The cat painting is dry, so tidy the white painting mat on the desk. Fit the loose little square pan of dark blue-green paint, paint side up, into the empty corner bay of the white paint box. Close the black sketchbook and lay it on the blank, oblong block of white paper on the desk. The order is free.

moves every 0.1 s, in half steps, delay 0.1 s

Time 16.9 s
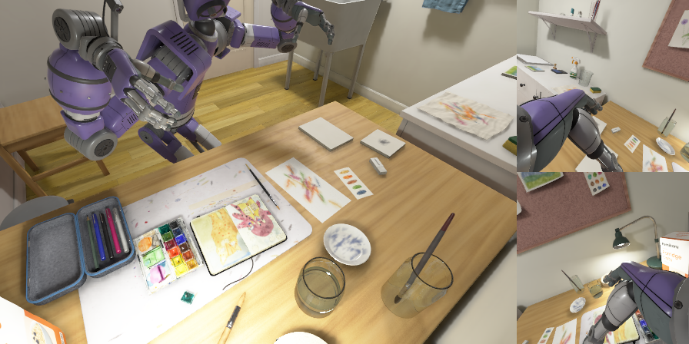C545 R462564364580559509514497401096t515488623i521606624m504606625r487607622e391607388 L548568475498560420401511510096t515512623i521394624m504394625r487393622e537596567

hold
Rm500498500
Ri498500500m500481499r500489501
Ri496500500m500456485r500458494
Ri495500500m502446462r502437467
Rm502461457r503451448
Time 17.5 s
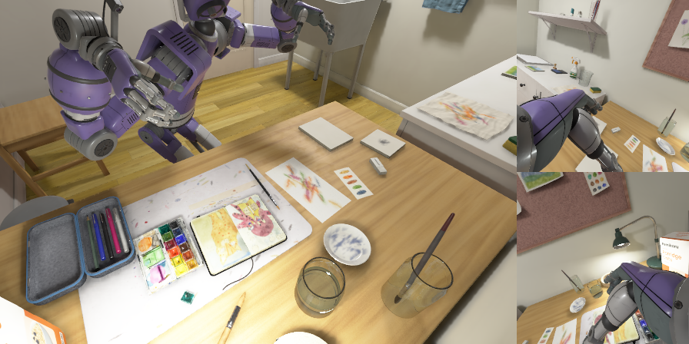C545 R462564364580559509514497401080t515488623i517606624m504560608r488560612e391607388 L548568475498560420401511510096t515512623i521394624m504394625r487393622e537596567

Ri498500500m502484470r502480459
Rr501497481
Rm500499494r500499493
Ri500499500m500500496r500500495
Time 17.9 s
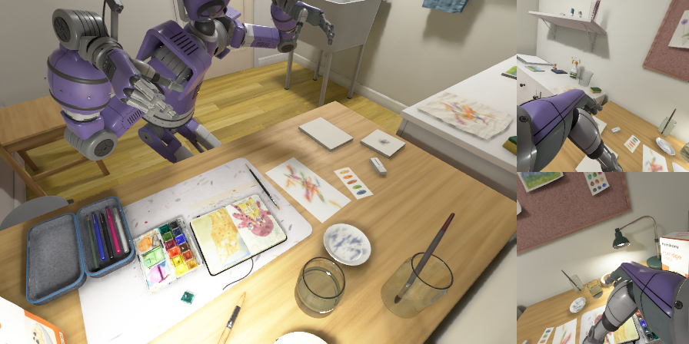C545 R462564364580559509514497401072t515488623i515605624m506544578r490540571e391607388 L548568475498560420401511510096t515512623i521394624m504394625r487393622e537596567

R505518479502508504500t500506501i500494501m500500497r500501496
R512544443505520511500t500511501i500489501
R516564419508530517500t500512501i500486498
R517572410509534518500t500511499i500486492
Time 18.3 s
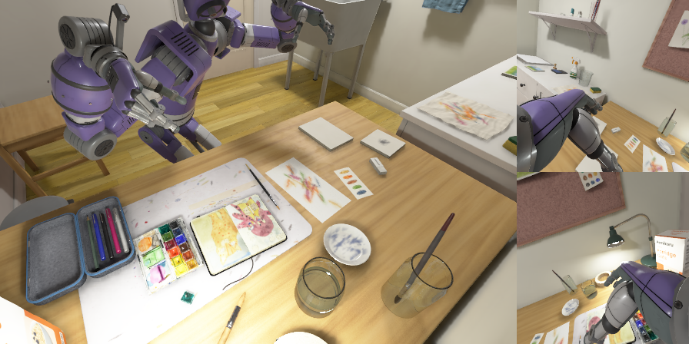C545 R463570356578563504505500400058t515496624i515596625m506544574r490540566e390607388 L548568475498560420401511510096t515512623i521394624m504394625r487393622e537596567

R514574411508536520500t500511493i500487484
R510574413508538520500t500513485i501489486
R509576412508540520500t500510484i501490491
R508578413508540520500t501508489i501491497
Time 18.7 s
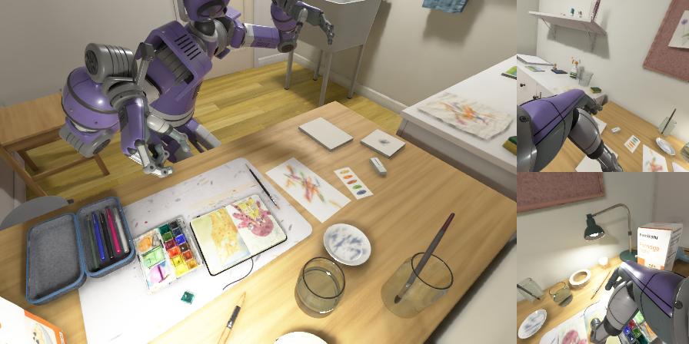C545 R465586338567573490480506402033t516513614i516577609m506544574r490540566e389604388 L548568475498560420401511510096t515512623i521394624m504394625r487393622e537596567

R504580416509542523500t501510495i500496499
R501580419510546524500t500503500e527454467
R500580421511548527500t500503499i501495499m500500498r500500499
R501582423511550527500t500499500i500498501m501500500r500499500
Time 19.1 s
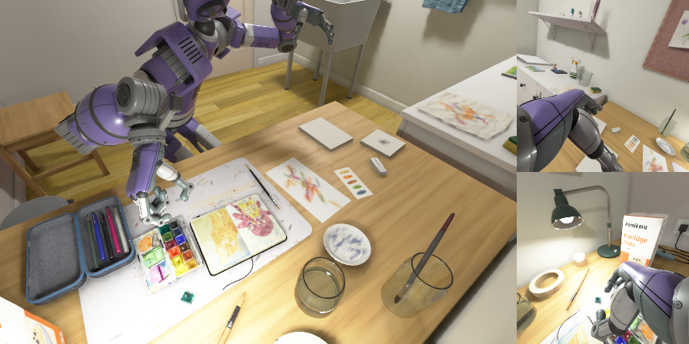C545 R465604318547585478447507415021t516521607i517570607m506544574r490540566e395595381 L548568475498560420401511510096t515512623i521394624m504394625r487393622e537596567

R499578430511552527500t501503500i500499501m500500501r500500501
R501576438513552528500t500502500i500499500m500500501r500500501
R500556457509540523500t500508498i501493497m500500497r500501498
R500526478t500501499i500499499m500500499r500500499
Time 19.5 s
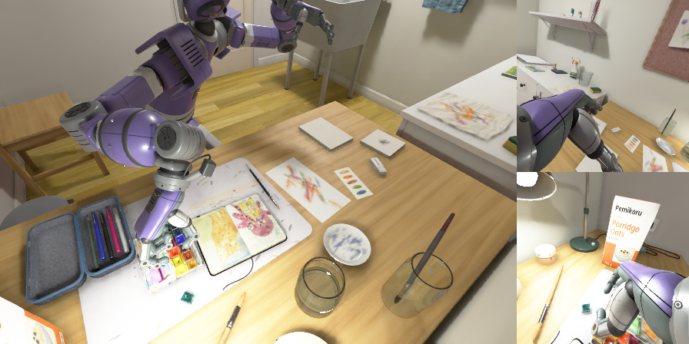C545 R464619306523594473422501437015t517525606i517566607m506544573r490540566e409586373 L548568475498560420401511510096t515512623i521394624m504394625r487393622e537596567

R499504494501506503500i499503501m500500501
Rt500498501r500500501
Rr500500501
hold
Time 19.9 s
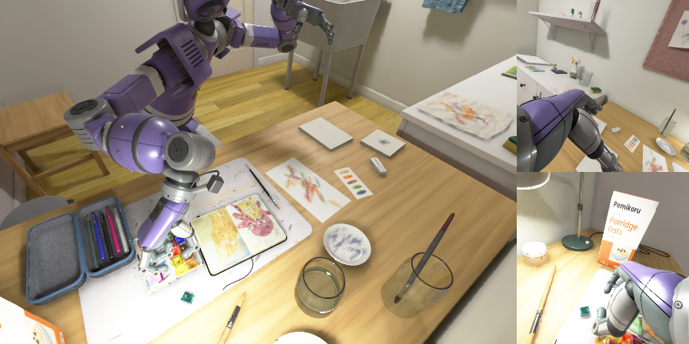C545 R464620305521594473420500440017t517525606i517569608m506544574r490540566e410585372 L548568475498560420401511510096t515512623i521394624m504394625r487393622e537596567

R499512497500486500500
R497532491500466500500
R496546485500452500500
R497546483498452499500
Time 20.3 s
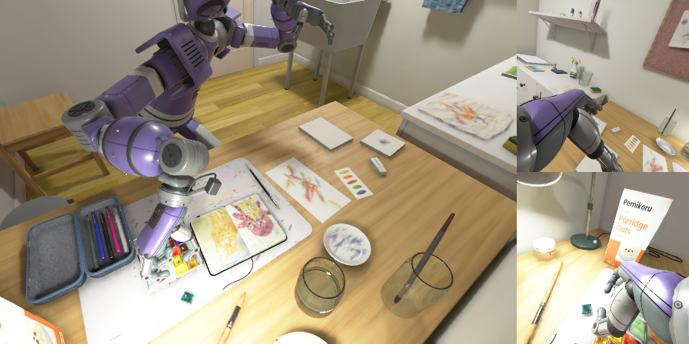C545 R464624304524594477430500428017t517525606i517569608m506544574r490540566e407586373 L548568475498560420401511510096t515512623i521394624m504394625r487393622e537596567

R497542486498454499500e463514519
R496536488498460499500
R496532488500464500500
R498532489500466500500
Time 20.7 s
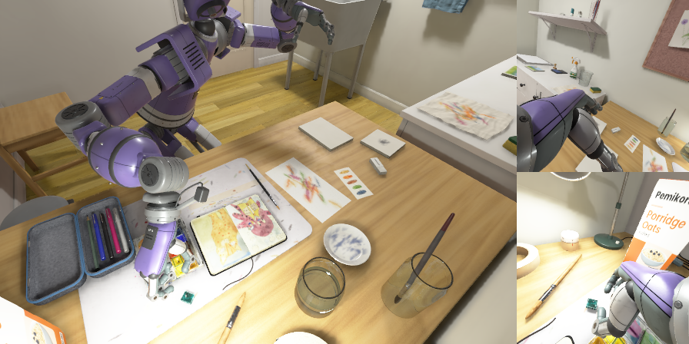C545 R464632301530594485455500411017t517525606i517569608m506544574r490540566e400590377 L548568475498560420401511510096t515512623i521394624m504394625r487393622e537596567

R498524492500474500500
R498512496498486499500
hold
R500500500500500500500
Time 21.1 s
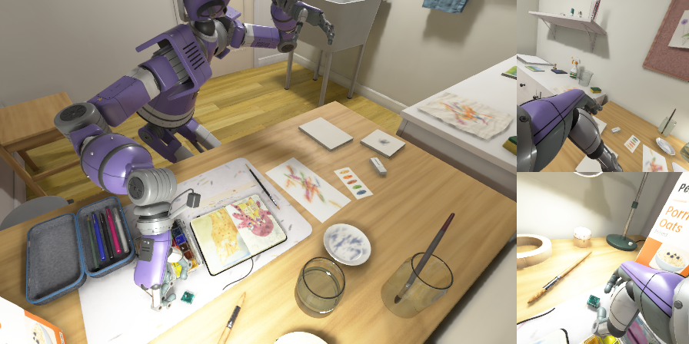C545 R463636300533594489470499405017t517525606i517569608m506544574r490540566e397592379 L548568475498560420401511510096t515512623i521394624m504394625r487393622e537596567

hold
hold
R508504496
R515510488
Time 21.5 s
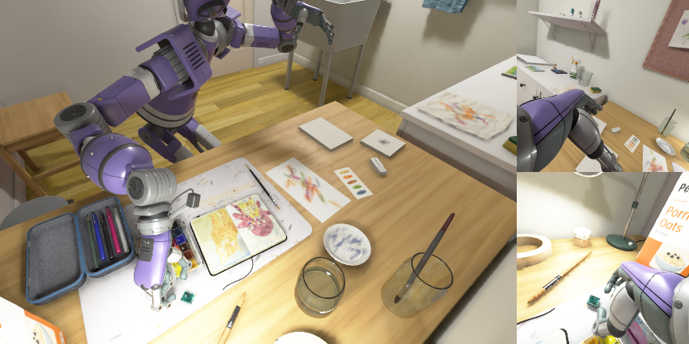C545 R464636300532594489469500405017t517525606i517569608m506544574r490540566e398591378 L548568475498560420401511510096t515512623i521394624m504394625r487393622e537596567

R520516485500502500500
R514518486
R511520491
R505520496
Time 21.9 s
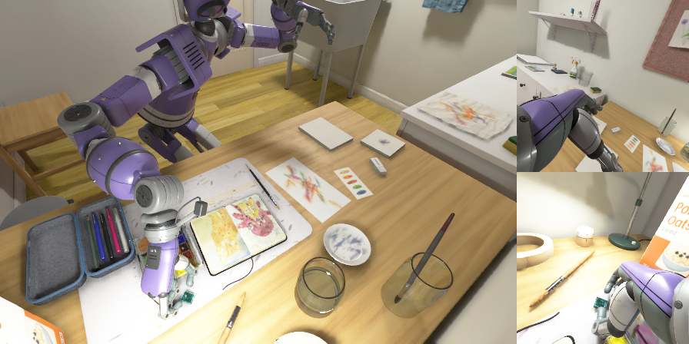C545 R467640297532594489469500405017t517525606i517569608m506544574r490540566e402590376 L548568475498560420401511510096t515512623i521394624m504394625r487393622e537596567

R503518499
R500516500
R500510500
hold
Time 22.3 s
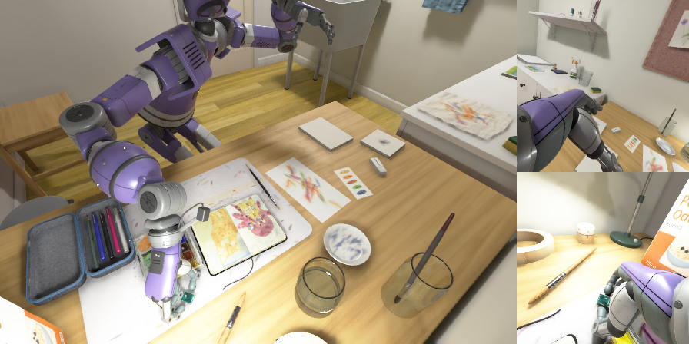C545 R467643297532594489469500405017t517525606i517569608m506544574r490540566e403590376 L548568475498560420401511510096t515512623i521394624m504394625r487393622e537596567

hold
hold
R500502500
R500504500
R500506500t500499500
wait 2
Rt500499501
hold
Rt500502501i500498500
R499500497t501504501i501495500
R498496496
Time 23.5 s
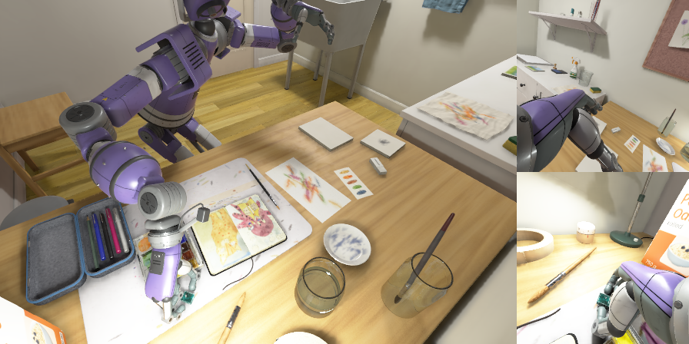C545 R467643297532594489469500405015t517526606i517567607m506544574r490540566e403590376 L548568475498560420401511510096t515512623i521394624m504394625r487393622e537596567

Rt500503500i500495500
Rt500502500i500495500
Rt500502500
Rt500503500i501495500
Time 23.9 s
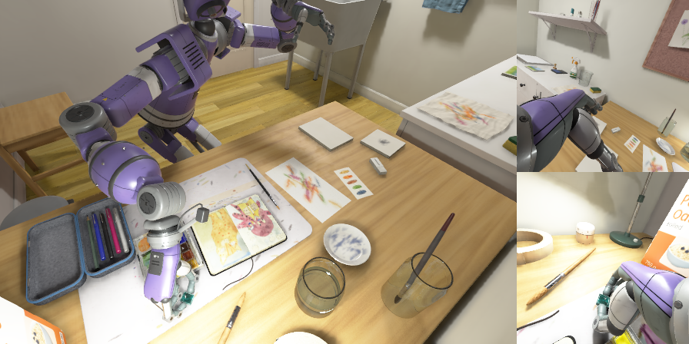C545 R467643297532594489469500405009t518529606i518562608m506544574r490540566e403590376 L548568475498560420401511510096t515512623i521394624m504394625r487393622e537596567

Rt500499499i500499499
Rt500502498i500497498m500500498r500500498
Rm500500497r500500497
Rt500504499i500497499m500500497r500500497
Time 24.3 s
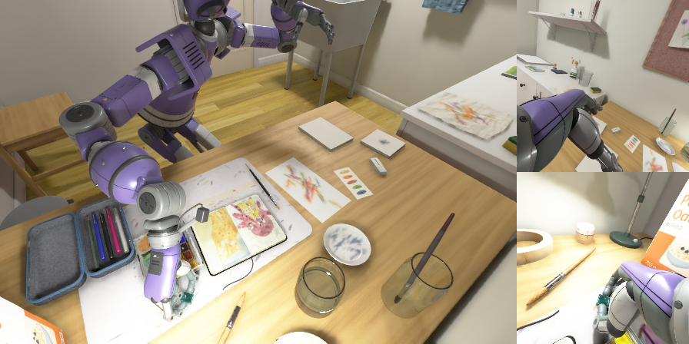C545 R467643297532594489469500405007t518530606i518561607m506544573r490540564e403590376 L548568475498560420401511510096t515512623i521394624m504394625r487393622e537596567

Ri501496499m500500497r500500497
Rm500500497r500500497
Rm500500497r500500497
Rm500500497r500500497
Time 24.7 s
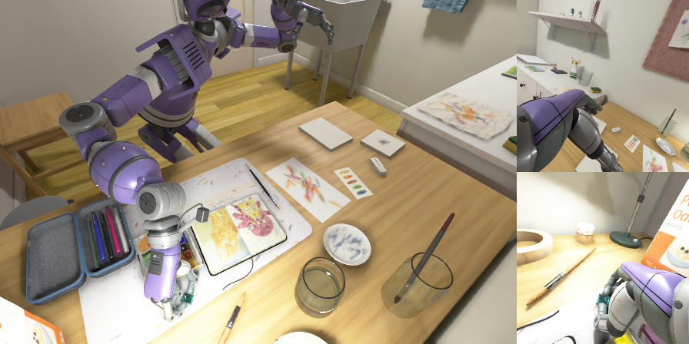C545 R467643297532594489469500405006t518531606i518561608m506544569r490540561e403590376 L548568475498560420401511510096t515512623i521394624m504394625r487393622e537596567

hold
R500494500m500500497r500501498
R500486500
R500480500
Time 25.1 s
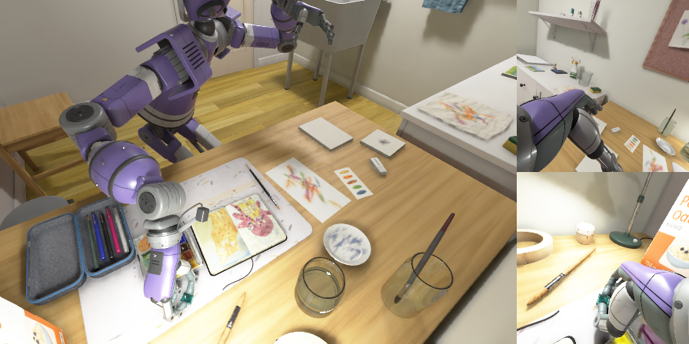C545 R467642297532594489468500405006t518531606i518561608m506544565r490541558e402590376 L548568475498560420401511510096t515512623i521394624m504394625r487393622e537596567

R502478501
R502478501
R500480500
R501486498
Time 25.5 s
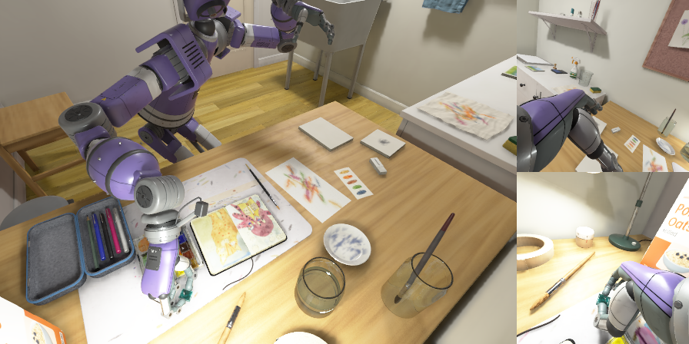C545 R467638297532594489469500405006t518531606i518561608m506544565r490541558e402590376 L548568475498560420401511510096t515512623i521394624m504394625r487393622e537596567

hold
hold
hold
R484496530500514500500e482504509
R468492558500530500500e465510520
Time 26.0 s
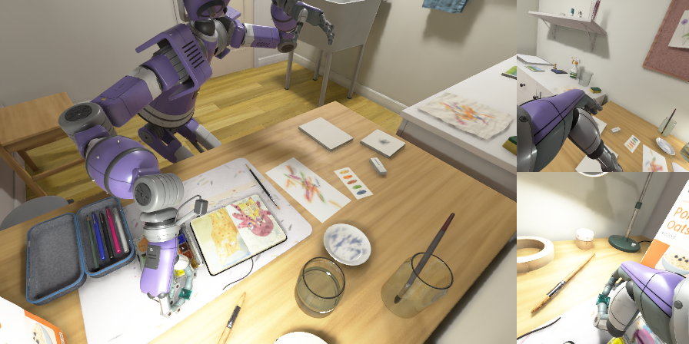C545 R467637297532594489469500405006t518531606i518561608m506544565r490541558e402590376 L548568475498560420401511510096t515512623i521394624m504394625r487393622e537596567

R457490575500538500500e455514528
R460494574500538500500
R460500574500538500500
R460504574500538500500
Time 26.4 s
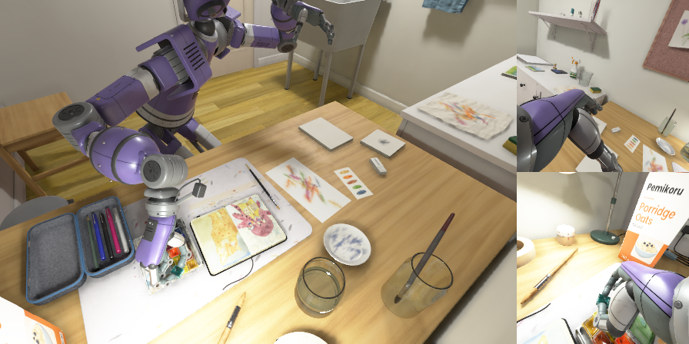C545 R459635311528594480445499417006t518531606i518561608m506544565r490541558e393593382 L548568475498560420401511510096t515512623i521394624m504394625r487393622e537596567

R462504571503536499500
R463504569503536499500
R469504561502532501500
R470504555502528501500e489502509
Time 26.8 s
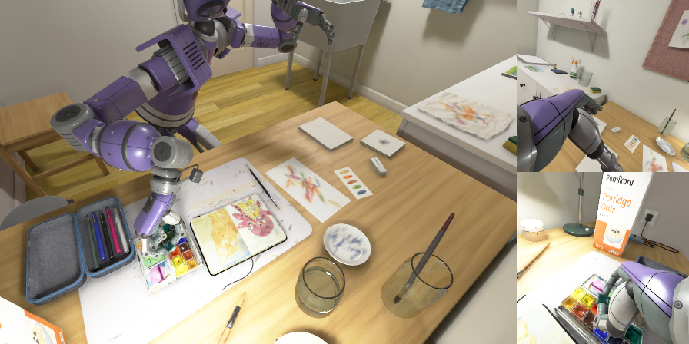C545 R452636323524594475428500431006t518531606i518561608m506544565r490541558e390596385 L548568475498560420401511510096t515512623i521394624m504394625r487393622e537596567

R477506545502522501500e491496506
R480508537502520501500e491502506
R483512532502518501500e498506503
R487512527500516500500
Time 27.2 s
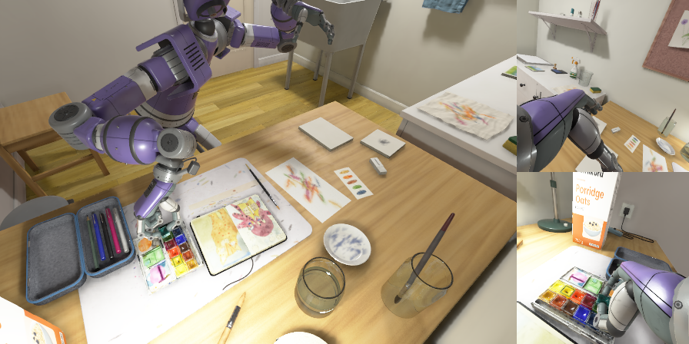C545 R447637333519594471417500444006t518531606i518561608m506544565r490541558e388596386 L548568475498560420401511510096t515512623i521394624m504394625r487393622e537596567

R492508516
R496502507
R499500502502500501500
R500500500
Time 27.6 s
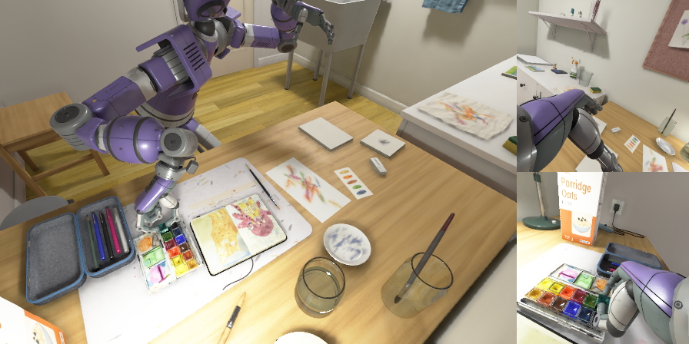C545 R444638337517594470413500450006t518531606i518561608m506544565r490541558e387597387 L548568475498560420401511510096t515512623i521394624m504394625r487393622e537596567

hold
R499502502t501501499i501495497m500501500r500501499
R498506506
R498508506500502500500
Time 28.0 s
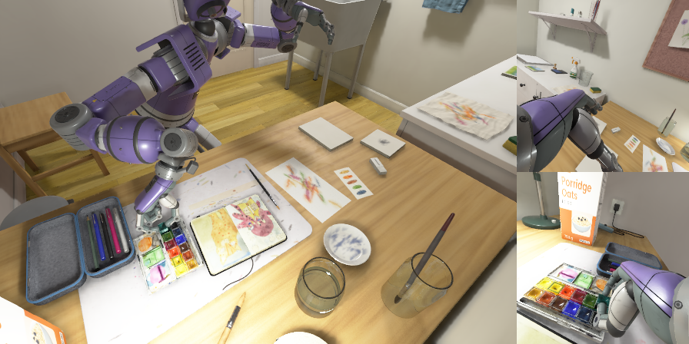C545 R444638337517594470413500450006t518531606i518561608m506544565r490542557e387597387 L548568475498560420401511510096t515512623i521394624m504394625r487393622e537596567

R499506502
hold
hold
hold
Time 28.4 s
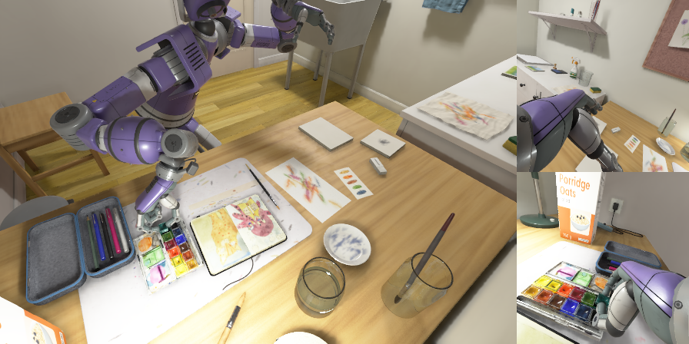C545 R444639338517594470413500451007t519531606i519561608m506545565r490542557e387597387 L548568475498560420401511510096t515512623i521394624m504394625r487393622e537596567

R503500499
R507500497
R504502498
R501502498
R500504500
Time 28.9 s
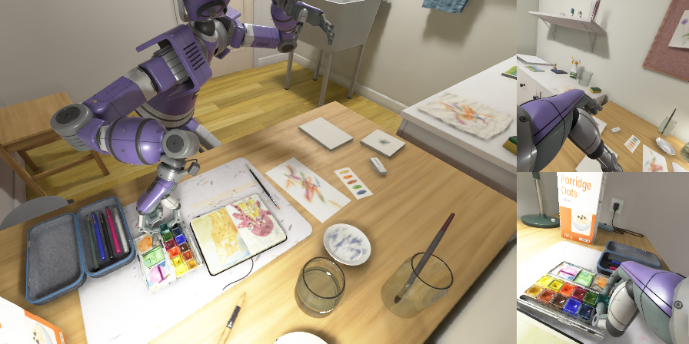C545 R445640337517594470413500451007t519531606i519561608m506545565r490542557e388597387 L548568475498560420401511510096t515512623i521394624m504394625r487393622e537596567

R500504500
R500504500
hold
hold
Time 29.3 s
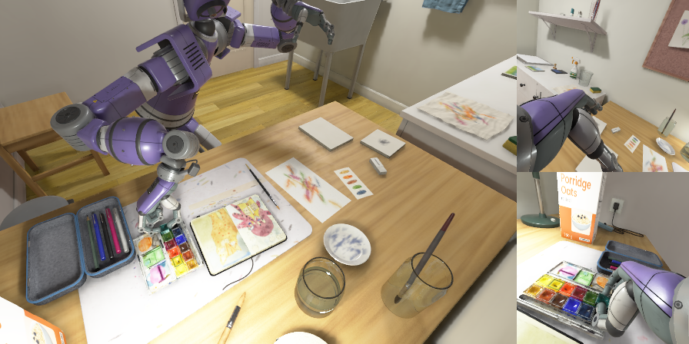C545 R445640337517594470413500451007t519531606i519561607m506545565r490542557e388597387 L548568475498560420401511510096t515512623i521394624m504394625r487393622e537596567

hold
R500504500
hold
R499504502
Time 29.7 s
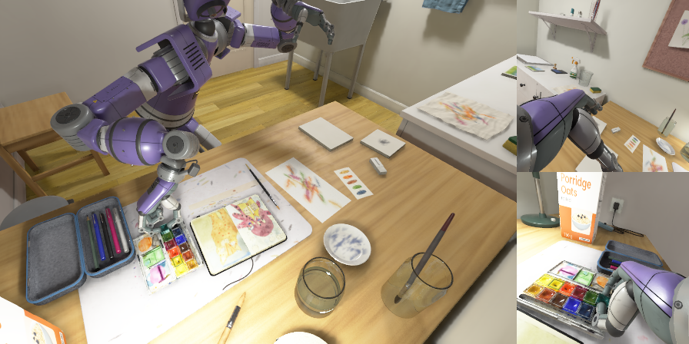C545 R445640337517594470413500451007t519531606i519561607m506545565r490542557e388597387 L548568475498560420401511510096t515512623i521394624m504394625r487393622e537596567

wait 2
R500504500
Rt499501500i500496499
Ri500499500
R500502500t500499500i500501500
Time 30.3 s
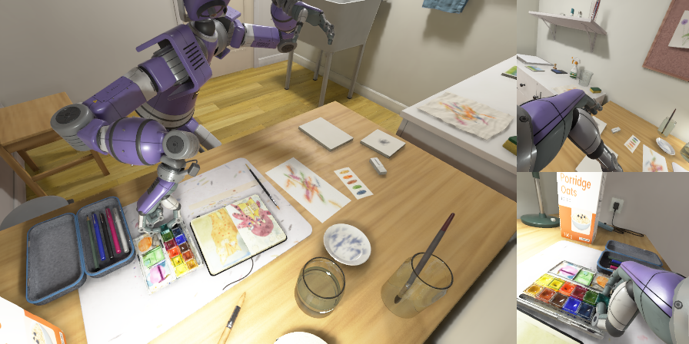C545 R445640337517594470413500451007t519531606i519561608m506545565r490542557e388597387 L548568475498560420401511510096t515512623i521394624m504394625r487393622e537596567

Rt500498500
Rt500497500i500502500
Rt500497500i500503500
Rt500497500i500503500
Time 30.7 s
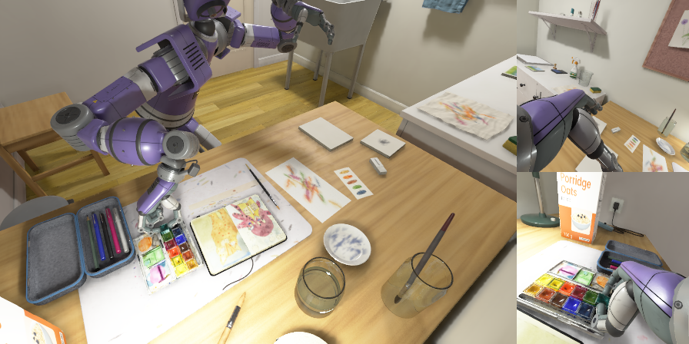C545 R445640337517594470413500451010t519529606i519563607m506545565r490542557e388597387 L548568475498560420401511510096t515512623i521394624m504394625r487393622e537596567

Ri500503500
Rt500498501
Ri499502501
hold
hold
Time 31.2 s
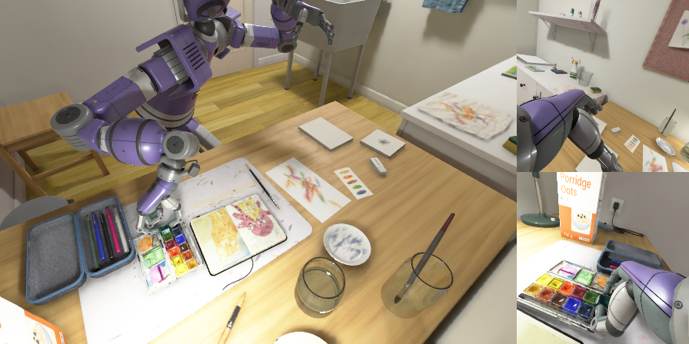C545 R445640337517594470413500451014t520526606i519566607m506545565r490542557e388597387 L548568475498560420401511510096t515512623i521394624m504394625r487393622e537596567

hold
R500494500t499500500i500501501
R499486502
R498478513t499501500m500499502r500499502
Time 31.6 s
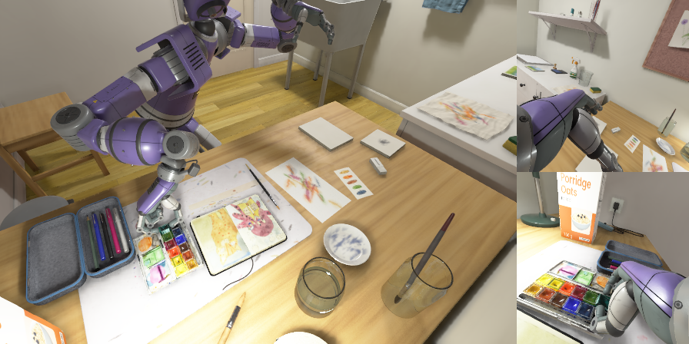C545 R445640337516594470413500451014t519526606i518566608m506545565r490542557e388597387 L548568475498560420401511510096t515512623i521394624m504394625r487393622e537596567

R497472527t499501500m500499505r500499505e491496506
R496470531m500499507r500499505e489488505
R497470527i499500500m500500506r500499506e492482502
R499480516t499500500m500500504e496486499
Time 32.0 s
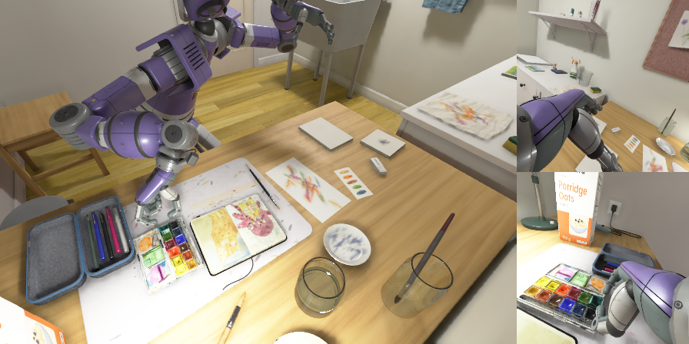C545 R444635342517594470413500450013t518527606i518567608m506543570r490541561e387596388 L548568475498560420401511510096t515512623i521394624m504394625r487393622e537596567

Rr500499503e498494499
hold
Rm500500501r500500501
R501500496t500503500i500497500
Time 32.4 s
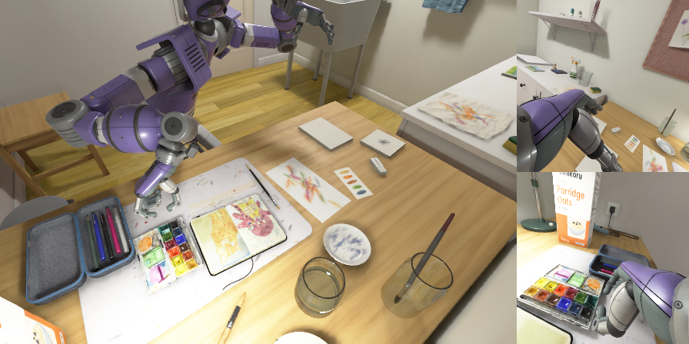C545 R444632344517594470413500451013t517527606i517567608m506543574r490540565e386595388 L548568475498560420401511510096t515512623i521394624m504394625r487393622e537596567

R504506483t500505500i501495500
R508512467i501495500
R511516459t500503500i501495500
R511518459i500495500
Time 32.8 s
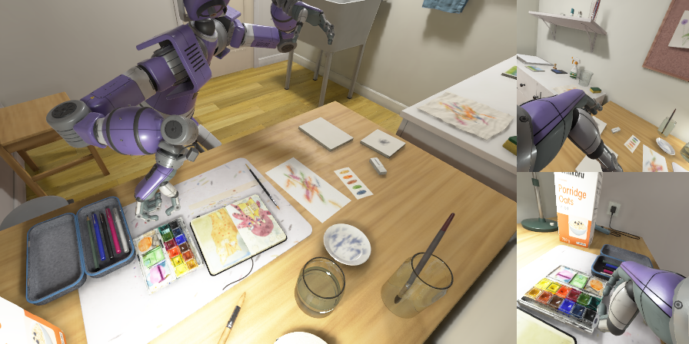C545 R445633341516594470413500451007t517531606i518562608m506543574r490540566e387594386 L548568475498560420401511510096t515512623i521394624m504394625r487393622e537596567

R507522468t500502500i500495500
R502526479t500502500
R497522493t500503500
R497512505t500503500
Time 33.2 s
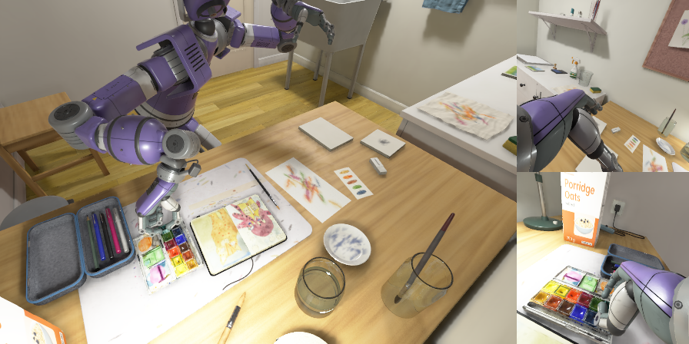C545 R446639334516594471413500451001t517534607i518557608m507543574r490540566e390594384 L548568475498560420401511510096t515512623i521394624m504394625r487393622e537596567

R495508511t500500499i500498499e492494504
R493506510t501502498i501496498m500500498r500500498
R493504510t501505497i501494496m500500497r500500497
R493502510t500501501i500502501m500500501r500500501
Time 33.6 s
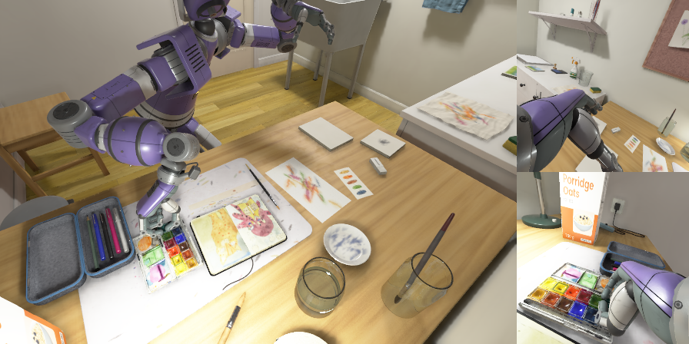C545 R445640335516594470413500451000t518537605i519554607m507543573r490540565e388594385 L548568475498560420401511510096t515512623i521394624m504394625r487393622e537596567

Rt499500502i499504502r500500502
hold
hold
hold
